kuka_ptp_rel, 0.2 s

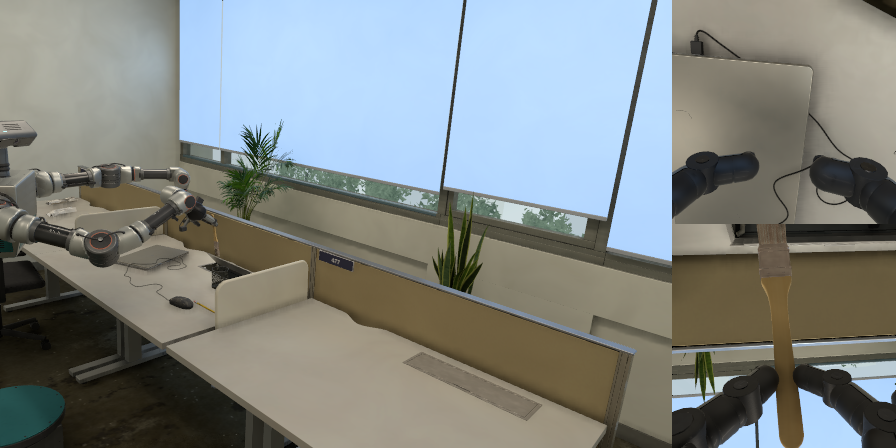R joints 73 23 -45 69 -120 62 89, 808 -91 319, 69 45 -57, -55 84 0, 8, tips 0 -12 144, 23 79 145, 0 13 146, -23 79 145. L joints 95 34 -101 29 -86 90 -48, 722 468 184, -2 8 -100, 74 -66 -7, 28, tips 0 24 129, 23 -103 129, 0 -22 131, -23 -103 129. Torso joints 629. Base. Camera 532 -2196 861, 35 90 -24, 94 -35 7

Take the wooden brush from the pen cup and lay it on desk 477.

R: PTP_REL {A1 -0.08, A2 4.47, A3 1.39, A4 2.82, A5 1.49, A6 2.13, A7 0.61}
R: GRIP(0.0)
